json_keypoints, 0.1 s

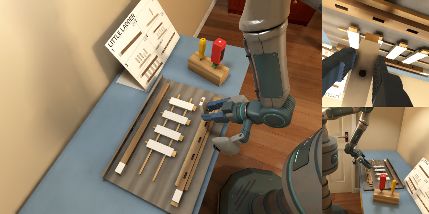R 462 56 138, 71 20 -67, -28 96 -1, 33. Base. Camera 301 381 800, 41 -32 -85, -75 -66 -11
{"arm": {"points": [376.1, 31.7, 218.5, 469.1, 29.8, 138.0, 454.4, 81.2, 137.6]}, "base": [0.0, 0.0, 0.000]}

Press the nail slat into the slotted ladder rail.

{"arm": {"points": [360.6, 27.1, 193.7, 460.5, 34.6, 124.6, 449.5, 72.9, 124.4]}}
